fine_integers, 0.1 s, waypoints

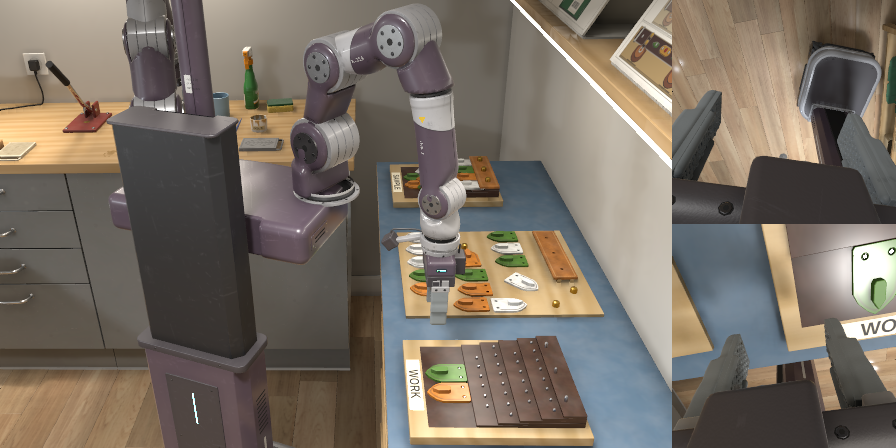R -24 -441 101, -1 0 -100, -93 -36 1, 62. L 364 378 263, 0 0 -100, 0 -100 0, 94. Base. Camera -1066 -698 849, 81 35 -47, 39 -92 -3
-2445,-44086,10093,25824,-17790,-101,6190,36416,37789,26289,-31412,12,-38,9400,0,0,0

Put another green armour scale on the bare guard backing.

4933,-40995,10093,25892,-17925,-21,6190,36349,37811,26313,-31427,13,-33,9400,38,7,13
